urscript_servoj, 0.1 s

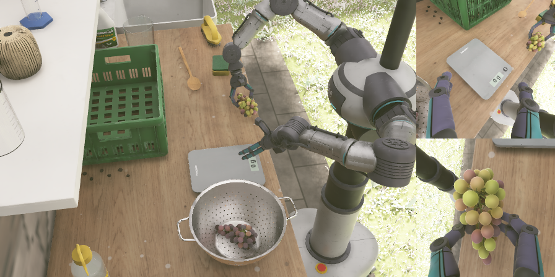R joints 128 27 13 91 -6 -51 -17, 345 -185 65, -16 41 -90, 98 20 -8, 37, tips 0 -28 96, 8 23 97, -8 18 97. L joints 134 55 49 116 -65 -35 87, 369 123 181, 40 -55 -73, -78 -63 5, 83, tips 0 50 96, 8 -49 97, -8 -49 96. Torso joints 352. Camera 559 908 1027, -6 -70 -71, -99 12 -4
servoj([2.2268, 0.4702, 0.2185, 1.5878, -0.0994, -0.8912, -0.3020]) # right
rq_move(141) # right
set_thumb([0.000, -0.028, 0.096]) # right
set_index([0.008, 0.023, 0.097]) # right
set_middle([-0.008, 0.018, 0.097]) # right
servoj([2.3359, 0.9623, 0.8473, 2.0304, -1.1329, -0.6036, 1.5168]) # left
rq_move(0) # left
set_thumb([0.000, 0.050, 0.096]) # left
set_index([0.008, -0.049, 0.097]) # left
set_middle([-0.008, -0.049, 0.096]) # left
set_torso([0.352])

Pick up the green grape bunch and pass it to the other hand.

servoj([2.2710, 0.3749, 0.2670, 1.5252, -0.0713, -1.0179, -0.2467]) # right
rq_move(187) # right
set_thumb([0.000, -0.020, 0.095]) # right
set_index([0.008, 0.018, 0.096]) # right
set_middle([-0.008, 0.012, 0.095]) # right
servoj([2.2915, 0.9270, 0.8714, 2.0934, -1.1555, -0.4514, 1.5501]) # left
set_torso([0.353])
